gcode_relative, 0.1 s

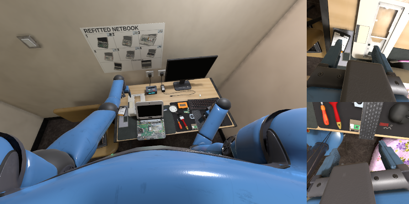R 348 -428 976, 0 0 -100, 34 -94 0, 94. L 646 208 908, -1 0 -100, 3 -100 0, 72. Base. Head -5 60. Camera 96 -6 1725, 49 -4 -87, -8 -100 0

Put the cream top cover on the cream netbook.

T1 G91 G1 X-0.1 Y-0.3 Z-4.1
T2 G91 G1 X0.1 Y-0.2 Z-4.1
